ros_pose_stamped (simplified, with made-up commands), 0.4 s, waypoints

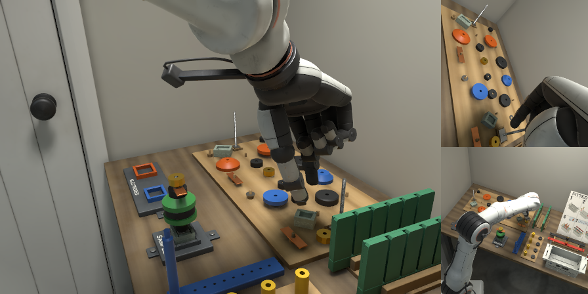R 578 -362 971, 6 -23 -97, 96 26 0, 22, tips 22 36 177, 21 96 178, 9 62 105, -14 57 94, -30 56 85. Camera 155 -610 1228, 65 66 -38, 69 -72 -5
pose: {position: {x: 0.5782, y: -0.3623, z: 0.9709}, orientation: {x: 0.602, y: 0.789, z: -0.075, w: 0.096}}
gripper: {position: 0.0220}
thumb: {thumb_x: 0.0216, thumb_y: 0.0355, thumb_z: 0.1766}
index: {index_x: 0.0214, index_y: 0.0959, index_z: 0.1784}
middle: {middle_x: 0.0088, middle_y: 0.0617, middle_z: 0.1054}
ring: {ring_x: -0.0143, ring_y: 0.0569, ring_z: 0.0939}
little: {little_x: -0.0301, little_y: 0.0557, little_z: 0.0847}

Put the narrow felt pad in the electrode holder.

pose: {position: {x: 0.6186, y: -0.3350, z: 0.9338}, orientation: {x: 0.578, y: 0.802, z: -0.086, w: 0.122}}
gripper: {position: 0.0049}
thumb: {thumb_x: 0.0222, thumb_y: 0.0445, thumb_z: 0.1748}
index: {index_x: 0.0226, index_y: 0.0874, index_z: 0.1759}
middle: {middle_x: 0.0087, middle_y: 0.0618, middle_z: 0.1051}
ring: {ring_x: -0.0143, ring_y: 0.0575, ring_z: 0.0925}
little: {little_x: -0.0299, little_y: 0.0557, little_z: 0.0841}
